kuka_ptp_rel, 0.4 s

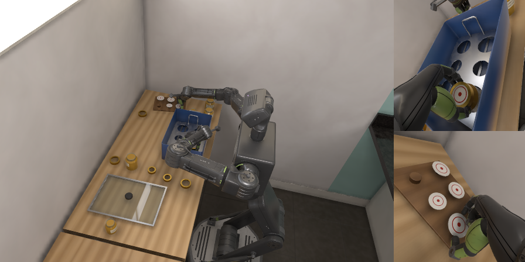R joints 57 64 -67 61 46 -60 69, 522 -629 21, 0 0 -100, 49 -87 0, 33, tips 15 14 109, 15 80 110, 6 44 74, -10 40 66, -21 39 60. L joints 93 -8 -105 104 51 -63 80, 331 -203 99, 0 1 -100, -70 71 0, 51, tips 15 -13 124, 24 -79 125, 6 -80 125, -10 -40 62, -21 -40 55. Torso joints 465. Base. Camera 166 1019 1348, 9 -73 -68, -97 -21 9

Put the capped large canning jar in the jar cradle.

R: PTP_REL {A1 0.27, A2 0.20, A3 0.07, A4 0.31, A5 0.08, A6 -0.37, A7 -0.15}
L: PTP_REL {A1 -1.51, A2 0.61, A3 2.00, A4 0.22, A5 -0.28, A6 -1.96, A7 -1.76}
L: GRIP(36.3)
L: SET_ring({ring_x 0.2, ring_y -1.0, ring_z -3.2})
L: SET_little({little_x -0.7, little_y -0.9, little_z -2.0})
SET_torso({t1 -3.1})
